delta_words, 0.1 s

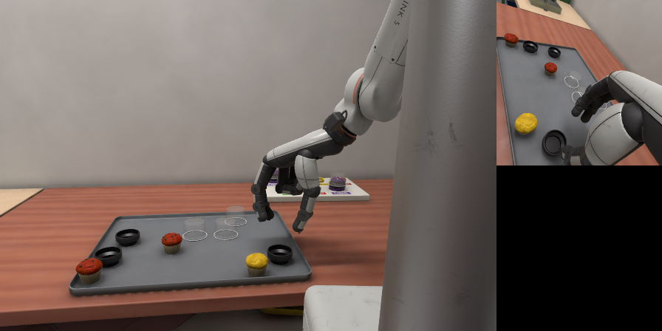R 69 254 646, -12 99 -6, -78 -6 62, 55, tips 21 28 177, 34 105 178, 9 105 178, -14 57 94, -30 56 85. Base. Camera 1143, 0 22 97, 100 0 0

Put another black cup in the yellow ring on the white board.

R left 1 down 13 near 19 tipnear 1 ccw 3 tipleft 1 open 1t500499500m500499500r500500500l500500500 B500500500
